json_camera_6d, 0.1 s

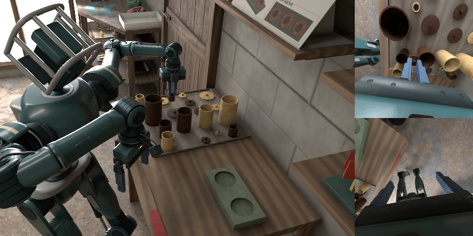R -122 154 924, -4 81 59, -44 51 -74, 110. L -26 -122 1551, -5 81 59, 96 -13 26, 13. Base. Camera 1024, 4 -81 -58
{"right": {"position": [-0.122, 0.154, 0.924], "rotation": [0.898, 0.287, -0.333, -0.438, 0.512, -0.739], "gripper": 0.110}, "left": {"position": [-0.026, -0.122, 1.551], "rotation": [-0.286, -0.575, 0.767, 0.957, -0.132, 0.258], "gripper": 0.013}, "base": [0.000, 0.000, 0.000]}

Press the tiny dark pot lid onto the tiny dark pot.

{"right": {"position": [-0.123, 0.152, 0.925], "rotation": [0.898, 0.284, -0.335, -0.437, 0.510, -0.741], "gripper": 0.110}, "left": {"position": [-0.027, -0.123, 1.553], "rotation": [-0.287, -0.571, 0.769, 0.957, -0.135, 0.257], "gripper": 0.000}, "base": [0.008, -0.006, -0.018]}
